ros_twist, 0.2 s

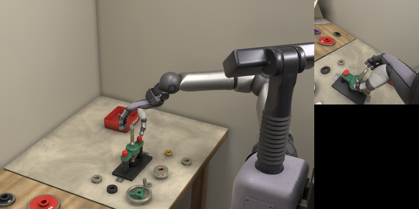R 537 -187 998, 0 39 -92, 100 -1 0, 59, tips 13 4 104, 18 75 105, 3 75 106, -11 75 102. Base. Camera -145 1009 1848, 39 -79 -48, -89 -45 1

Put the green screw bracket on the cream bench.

twist: {linear: {x: 0.002, y: -0.003, z: -0.143}, angular: {x: 0.00, y: 0.00, z: 0.00}}
gripper: {position: 0.059}
thumb: {thumb_x: 0.000, thumb_y: 0.000, thumb_z: 0.000}
index: {index_x: 0.000, index_y: 0.000, index_z: 0.000}
middle: {middle_x: 0.000, middle_y: 0.000, middle_z: 0.000}
ring: {ring_x: 0.000, ring_y: 0.000, ring_z: 0.000}
cmd_vel: {linear: {x: 0.000, y: 0.000}, angular: {z: 0.00}}
